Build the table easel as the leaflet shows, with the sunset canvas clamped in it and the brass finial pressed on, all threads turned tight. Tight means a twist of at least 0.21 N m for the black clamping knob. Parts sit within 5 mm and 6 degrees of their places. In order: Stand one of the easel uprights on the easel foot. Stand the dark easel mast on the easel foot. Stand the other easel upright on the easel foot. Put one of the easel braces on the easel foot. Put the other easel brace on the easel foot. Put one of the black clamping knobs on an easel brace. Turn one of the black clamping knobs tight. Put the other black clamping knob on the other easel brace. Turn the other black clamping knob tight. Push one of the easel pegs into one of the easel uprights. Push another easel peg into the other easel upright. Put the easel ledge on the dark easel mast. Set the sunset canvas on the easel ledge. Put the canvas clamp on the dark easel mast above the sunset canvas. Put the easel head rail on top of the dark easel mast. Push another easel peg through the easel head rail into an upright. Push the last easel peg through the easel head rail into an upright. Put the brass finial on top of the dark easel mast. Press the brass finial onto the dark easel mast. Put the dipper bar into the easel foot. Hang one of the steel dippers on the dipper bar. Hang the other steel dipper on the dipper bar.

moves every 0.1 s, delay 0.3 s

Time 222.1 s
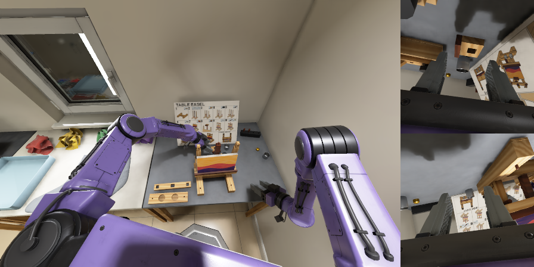C550 R572677310463562569408487463050e569564291 L516683373563577512481500598060e440584320

hold
L507508502
L514517503
L521525504
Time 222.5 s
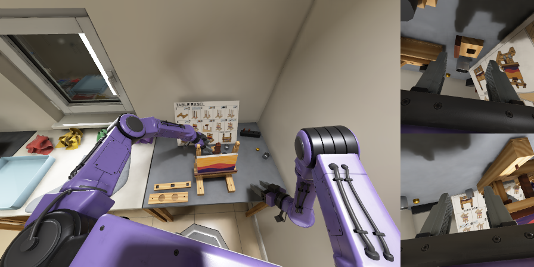C550 R572677310463562569408487462050e569564291 L516683373563577512481500598060e440584320

L522526504
L520522504
L515517503
L508510502
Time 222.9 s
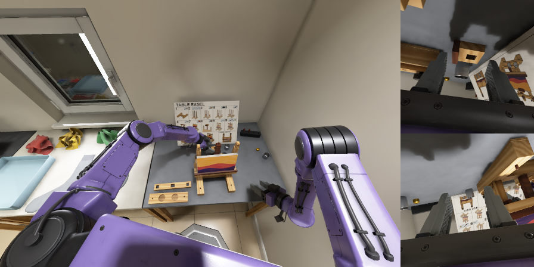C550 R572677310463563569408487463050e569564291 L522691374563577512482500598060e448593318

hold
hold
hold
R492488498502493498528e500489498 L500499500500500500460
